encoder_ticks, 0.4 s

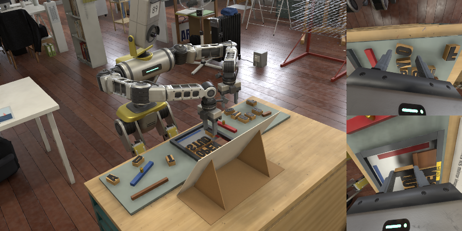R joints 96 1 -101 70 -81 81 -22, 470 51 73, 0 0 -100, 100 0 0, 50. L joints 72 71 -72 122 86 -94 33, 360 292 75, 0 0 -100, 29 96 0, 64. Torso joints 382. Base. Camera 1405 -774 904, -71 48 -51, 60 79 -10
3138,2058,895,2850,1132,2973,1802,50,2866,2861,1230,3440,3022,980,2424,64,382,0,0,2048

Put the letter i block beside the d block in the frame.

3111,2057,878,2848,1113,2948,1804,42,2857,2859,1225,3437,3015,987,2427,64,382,0,0,2048
